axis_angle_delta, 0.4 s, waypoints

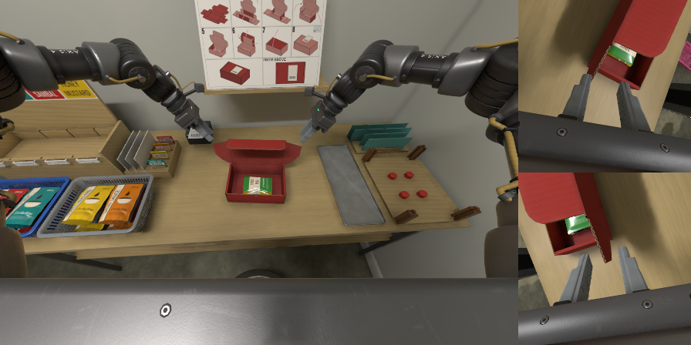R 611 -165 1094, -2 47 -88, 99 -13 -9, 34. L 604 179 1106, -3 -50 -86, -96 -21 15, 34. Base. Head 0 54. Camera 123 -2 1533, 59 0 -81, 0 -100 0

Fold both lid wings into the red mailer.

right position: 0.0 0.1 0.0; rotation: -0.51 -0.76 -0.40 0.2
left position: 0.1 -1.0 -1.3; rotation: 0.46 -0.76 -0.47 5.4
base: 0.0 0.0 0.0
